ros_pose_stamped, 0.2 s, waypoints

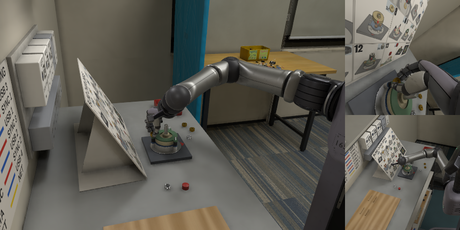R 444 -462 78, 0 -13 -99, -3 -99 13, 18, tips 17 24 105, 19 54 106, 5 54 106, -8 36 47. Base. Camera 872 263 546, -51 -74 -43, -83 56 4
pose: {position: {x: 0.4445, y: -0.4616, z: 0.0781}, orientation: {x: 0.998, y: -0.016, z: 0.000, w: 0.063}}
gripper: {position: 0.0178}
thumb: {thumb_x: 0.0174, thumb_y: 0.0237, thumb_z: 0.1047}
index: {index_x: 0.0192, index_y: 0.0545, index_z: 0.1056}
middle: {middle_x: 0.0055, middle_y: 0.0537, middle_z: 0.1059}
ring: {ring_x: -0.0082, ring_y: 0.0357, ring_z: 0.0469}
base: {forward: 0.0000, left: 0.0000, turn_left: 0.000}

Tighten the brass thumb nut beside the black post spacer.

pose: {position: {x: 0.4428, y: -0.4605, z: 0.0821}, orientation: {x: 0.970, y: 0.235, z: 0.016, w: 0.060}}
gripper: {position: 0.0275}
thumb: {thumb_x: 0.0143, thumb_y: 0.0197, thumb_z: 0.1047}
index: {index_x: 0.0194, index_y: 0.0593, index_z: 0.1056}
middle: {middle_x: 0.0054, middle_y: 0.0600, middle_z: 0.1050}
ring: {ring_x: -0.0082, ring_y: 0.0336, ring_z: 0.0519}
base: {forward: 0.0001, left: 0.0000, turn_left: 0.000}
